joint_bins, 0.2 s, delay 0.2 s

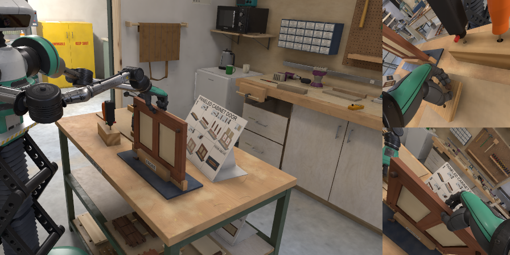R joints 81 4 -74 68 70 -55 5, 549 173 280, 8 11 -99, 54 83 14, 12, tips 21 44 119, 23 73 125, 3 69 124, -10 40 66, -21 39 60. L joints 20 60 -15 58 97 -94 -113, 366 507 52, 0 0 -100, 0 100 0, 21, tips 15 -29 124, 23 -65 125, 6 -64 125, -9 -40 65, -22 -39 59. Torso joints 379. Base. Camera 829 -1025 700, -10 93 -37, 99 13 6

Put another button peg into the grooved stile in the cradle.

128 128 128 128 128 128 128 0 128 128 128 128 128 128 128 128 128 128 128 128 128 128 128 127 128 128 129 128 128 129 56 128 128 128 128 128 128 128 128 128 128 128 128 128 128 128 128 128 128 128
